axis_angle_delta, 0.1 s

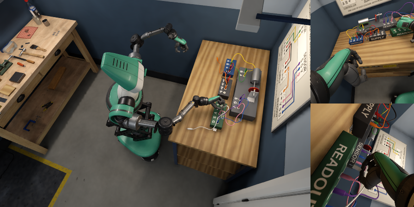R 763 -14 101, 82 -52 -23, 54 84 4, 0, tips 18 37 106, 20 53 108, 7 45 63, -10 43 57, -22 42 51. L 422 397 228, 0 -34 -94, -100 -8 3, 9, tips 18 -30 107, 18 -64 108, 6 -44 75, -10 -40 66, -21 -39 59. Base. Camera 479 -707 1347, -16 48 -86, 99 13 -11

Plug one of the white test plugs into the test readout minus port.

right position: -0.1 0.0 -0.3; rotation: 0.67 -0.74 0.00 0.3; thumb: 0.1 0.6 -0.3; index: 0.1 -0.5 -0.4; middle: 0.0 0.0 0.0; ring: 0.0 -0.1 0.1; little: 0.0 -0.1 0.1
left position: 0.0 0.0 0.0; gripper: 0.9; thumb: 0.0 0.0 0.0; index: 0.0 0.0 0.0; middle: 0.0 0.0 0.0; ring: 0.0 0.0 0.0; little: 0.1 0.0 0.0
base: 0.0 0.0 0.0
